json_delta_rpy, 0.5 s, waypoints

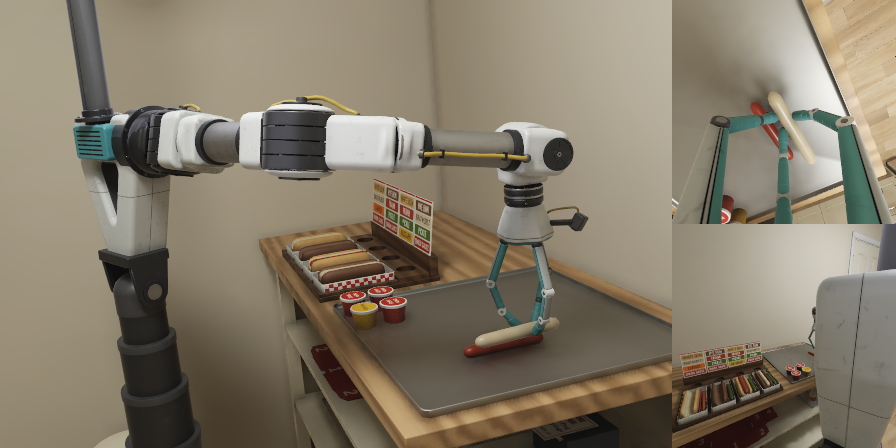R 305 -737 60, 0 0 -100, -100 -1 0, 21, tips 0 -16 199, 17 10 199, -14 6 199. Base. Camera -625 -1296 504, 67 71 -23, 71 -70 -10

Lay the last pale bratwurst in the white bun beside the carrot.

{"arm": {"position": {"x": -0.4, "y": 0.0, "z": 27.0}, "rotation": {"roll": 0.0, "pitch": 0.1, "yaw": 0.0}, "grip": 0.03, "thumb": {"thumb_x": 0.0, "thumb_y": 4.2, "thumb_z": -1.4}, "index": {"index_x": -10.8, "index_y": -6.1, "index_z": -4.0}, "middle": {"middle_x": 7.3, "middle_y": -2.6, "middle_z": -3.2}}}
